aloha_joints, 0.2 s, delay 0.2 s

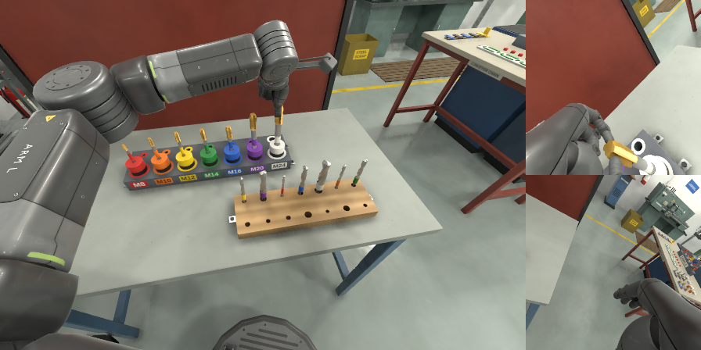R joints -39 87 91 102 92 -102 10, 328 -508 354, 0 0 -100, 100 0 0, 96, tips 15 -12 123, 21 106 124, 4 106 125, -13 107 122, -28 104 102. L joints 99 21 -88 81 58 -81 70, 615 70 197, 5 1 -100, -99 -14 -5, 8, tips 17 -31 107, 18 -64 109, 7 -45 62, -10 -43 56, -22 -42 51. Torso joints 290. Base. Head 11 46. Camera 92 12 528, 65 13 -75, 18 -98 -1
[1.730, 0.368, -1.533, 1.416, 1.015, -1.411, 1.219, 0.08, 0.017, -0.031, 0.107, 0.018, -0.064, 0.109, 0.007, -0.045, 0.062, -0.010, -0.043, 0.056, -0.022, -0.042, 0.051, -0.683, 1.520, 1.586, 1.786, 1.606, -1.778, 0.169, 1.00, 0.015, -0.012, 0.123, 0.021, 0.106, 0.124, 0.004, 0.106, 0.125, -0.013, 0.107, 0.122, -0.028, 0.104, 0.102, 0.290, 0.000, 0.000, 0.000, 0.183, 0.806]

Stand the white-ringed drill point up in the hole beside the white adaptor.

[1.728, 0.368, -1.534, 1.418, 1.015, -1.412, 1.219, 0.15, 0.016, -0.026, 0.107, 0.017, -0.069, 0.108, 0.007, -0.045, 0.063, -0.010, -0.044, 0.056, -0.021, -0.042, 0.051, -0.684, 1.520, 1.584, 1.786, 1.606, -1.776, 0.169, 1.00, 0.015, -0.012, 0.123, 0.021, 0.106, 0.124, 0.004, 0.106, 0.125, -0.013, 0.107, 0.122, -0.028, 0.104, 0.102, 0.290, 0.000, 0.000, 0.000, 0.184, 0.806]
